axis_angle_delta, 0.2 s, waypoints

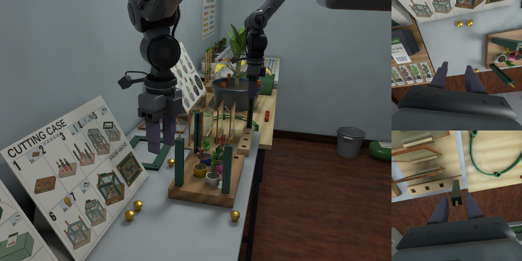R 258 -435 176, 0 0 -100, -2 -100 1, 40. L 410 287 247, 0 0 -100, -35 -94 0, 42. Base. Camera 182 961 571, 20 -90 -38, -97 -23 3

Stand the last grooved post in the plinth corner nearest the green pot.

right position: 0.0 0.0 -1.3; rotation: 0.20 -0.95 -0.25 0.2
left position: 0.0 0.0 0.0
base: 0.0 0.0 0.0
